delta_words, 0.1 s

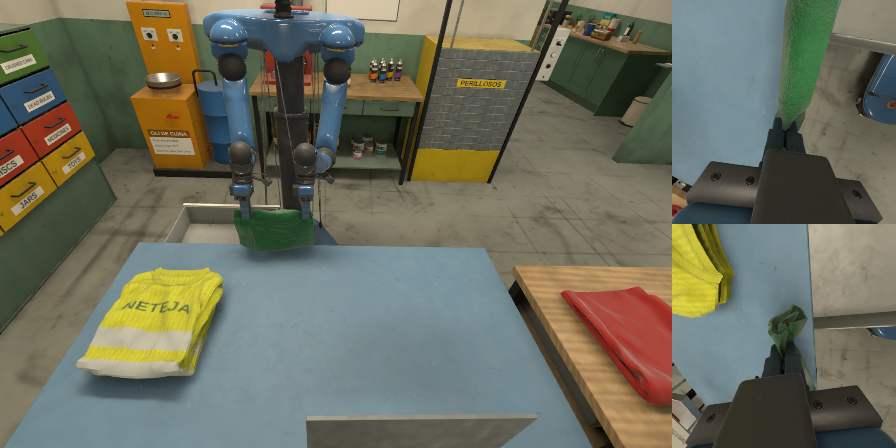R -290 720 881, 1 96 -27, -4 27 96, 9. L -76 722 894, 1 96 -27, -4 27 96, 7. Base. Camera 1690, 3 65 76, 100 -5 0

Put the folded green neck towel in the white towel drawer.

R right 0 tipaway 0 close 4 L right 0 tipaway 0 close 3 B487449500
